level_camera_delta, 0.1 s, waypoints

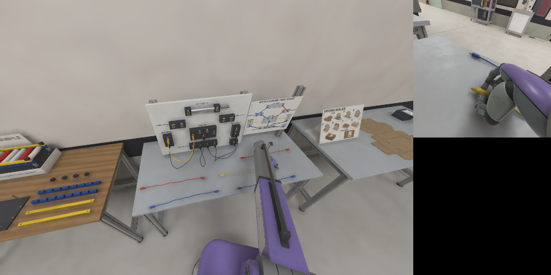R 527 920 622, 42 89 18, 38 0 -92, 0, tips 18 36 104, 20 59 104, 7 32 75, -8 29 69, -16 30 59. Base. Camera 920, 0 70 72, 100 0 0

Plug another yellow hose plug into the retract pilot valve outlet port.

R497474501499501500501t500503498i500494497m500500497r500499496l500501498 B500500500
